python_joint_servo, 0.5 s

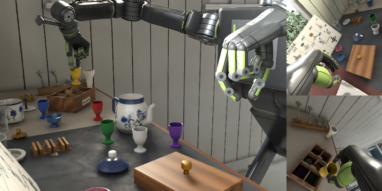R joints 119 57 -126 69 87 -116 143, 434 -542 169, 1 0 -100, -77 -64 -1, 22, tips 15 21 124, 15 70 126, 6 45 63, -10 43 56, -22 41 51. L joints 94 60 -72 92 98 -75 -8, 523 276 232, 0 0 -100, -76 65 0, 13, tips 15 -33 125, 24 -60 125, 6 -61 126, -10 -40 66, -21 -39 60. Torso joints 341. Base. Camera 982 597 363, -59 -77 -25, -79 61 -1
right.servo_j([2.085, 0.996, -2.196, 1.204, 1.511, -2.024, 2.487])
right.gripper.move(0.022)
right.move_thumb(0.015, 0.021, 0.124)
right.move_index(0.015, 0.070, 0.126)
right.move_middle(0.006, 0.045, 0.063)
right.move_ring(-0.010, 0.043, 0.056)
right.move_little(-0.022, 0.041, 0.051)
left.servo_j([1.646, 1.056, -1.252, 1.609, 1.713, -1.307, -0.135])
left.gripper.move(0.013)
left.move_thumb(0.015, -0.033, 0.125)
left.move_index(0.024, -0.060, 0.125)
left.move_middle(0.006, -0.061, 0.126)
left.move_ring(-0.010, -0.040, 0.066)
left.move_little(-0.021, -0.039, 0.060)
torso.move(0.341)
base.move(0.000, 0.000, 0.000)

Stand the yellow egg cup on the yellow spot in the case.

right.servo_j([2.111, 1.055, -2.268, 1.205, 1.505, -1.980, 2.488])
right.gripper.move(0.007)
right.move_thumb(0.015, 0.030, 0.122)
right.move_index(0.016, 0.060, 0.124)
right.move_middle(0.006, 0.045, 0.062)
right.move_little(-0.021, 0.041, 0.051)
left.move_thumb(0.015, -0.032, 0.125)
left.move_index(0.024, -0.061, 0.125)
